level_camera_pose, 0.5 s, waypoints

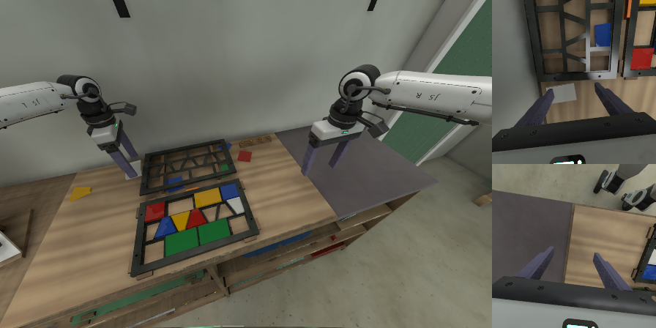R 237 388 362, 0 100 0, -95 0 -31, 96. L -405 419 409, 0 100 -1, 41 -1 -91, 99. Base. Head 0 46. Camera 501, 0 72 70, 100 0 0
R559597340500600500405500469096 L399605352500600499541499409099 B500500500 E500500

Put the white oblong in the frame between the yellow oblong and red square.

L389610359500600500542501409099
